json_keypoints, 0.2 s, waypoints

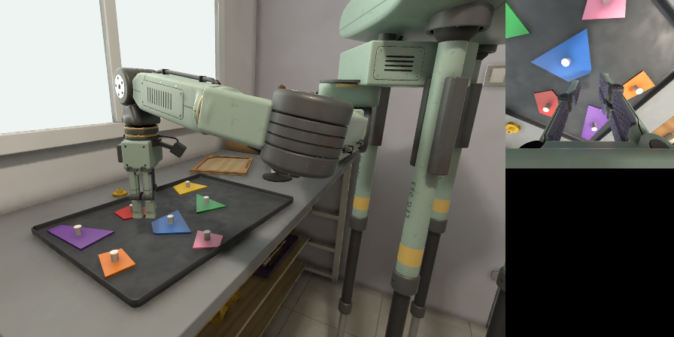R 662 104 71, 0 0 -100, -1 100 0, 32. Base. Camera 443 665 319, -1 -96 -27, -100 0 2
{"arm": {"points": [661.6, 103.8, 190.9, 661.9, 78.0, 70.8, 661.6, 130.0, 70.9]}, "base": [0.0, 0.0, 0.000]}

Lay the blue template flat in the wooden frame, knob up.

{"arm": {"points": [642.1, 75.5, 189.1, 642.1, 49.5, 69.1, 642.2, 101.5, 69.1]}, "base": [-0.7, -0.6, 0.001]}
